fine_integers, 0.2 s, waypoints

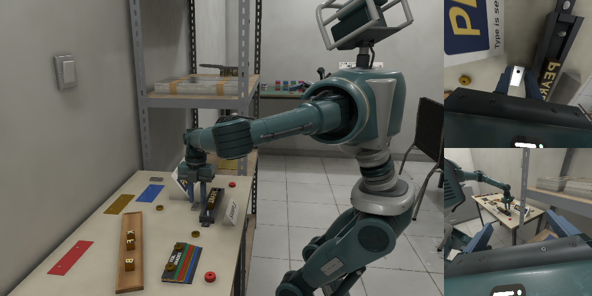R 331 -311 286, 30 95 -7, 93 -28 26, 110. L 426 338 25, 0 0 -100, -95 -32 0, 28. Base. Camera -199 1143 534, 52 -79 -31, -84 -55 -1
33097,-31092,28586,-13866,-13211,-15662,11000,42641,33834,2454,-25490,18337,-2,2813,0,0,0

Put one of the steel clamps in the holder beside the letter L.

33104,-31105,28524,-13864,-13213,-15665,11000,42573,33810,1540,-25444,18400,-29,2813,-21,28,2
